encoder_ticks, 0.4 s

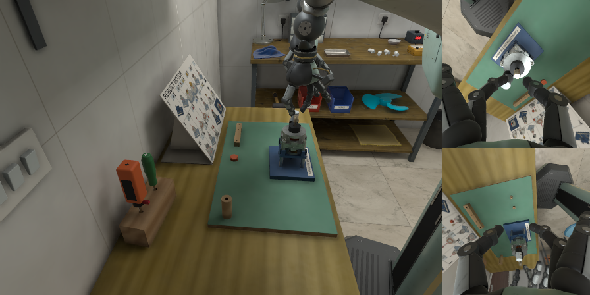R joints 121 38 -121 119 -59 20 -20, 463 -140 1080, -4 17 -98, -99 -17 1, 45, tips 0 -32 145, 23 102 129, 0 31 147, -23 103 129. L joints 114 26 -110 123 -71 13 60, 421 94 1066, 0 0 -100, 58 82 0, 25, tips 0 21 145, 23 -103 129, 0 -22 148, -23 -103 129. Torso joints 823. Base. Camera 309 859 1459, 36 -73 -58, -91 -41 -4
3424,2482,669,3396,1374,2272,1818,45,0,-32,145,23,102,129,0,31,147,-23,103,129,3342,2349,795,3447,1241,2192,2728,25,0,21,145,23,-103,129,0,-22,148,-23,-103,129,823,0,0,2048

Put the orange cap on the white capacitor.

3423,2482,669,3396,1375,2271,1818,45,0,-32,144,23,102,130,0,30,146,-23,103,129,3350,2351,802,3448,1235,2204,2728,20,0,21,145,23,-103,129,0,-18,146,-23,-103,129,823,0,0,2048
